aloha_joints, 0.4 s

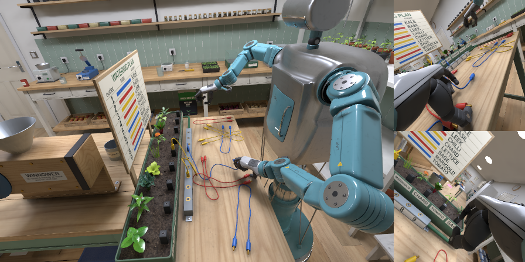R joints 104 85 -126 135 6 -49 89, 444 -332 175, 36 0 -93, 93 0 36, 12, tips 17 28 106, 18 66 108, 6 44 74. L joints 52 59 -113 128 -41 -36 107, 283 98 21, 12 -40 -91, -77 54 -34, 42, tips 15 -8 117, 15 -86 118, 6 -43 74. Torso joints 380. Base. Camera 479 717 652, 1 -84 -54, -100 3 -7
[0.913, 1.022, -1.980, 2.237, -0.708, -0.621, 1.875, 0.43, 0.015, -0.008, 0.117, 0.015, -0.086, 0.118, 0.006, -0.043, 0.074, 1.809, 1.476, -2.207, 2.356, 0.113, -0.861, 1.550, 0.13, 0.017, 0.028, 0.106, 0.018, 0.066, 0.108, 0.006, 0.044, 0.074, 0.380, 0.000, 0.000, 0.000]

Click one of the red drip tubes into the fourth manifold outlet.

[0.930, 0.983, -1.972, 2.220, -0.660, -0.632, 1.856, 0.43, 0.015, -0.009, 0.118, 0.016, -0.086, 0.118, 0.006, -0.044, 0.074, 1.810, 1.476, -2.207, 2.357, 0.113, -0.862, 1.550, 0.13, 0.017, 0.027, 0.107, 0.018, 0.066, 0.108, 0.006, 0.044, 0.074, 0.380, 0.000, 0.000, 0.000]
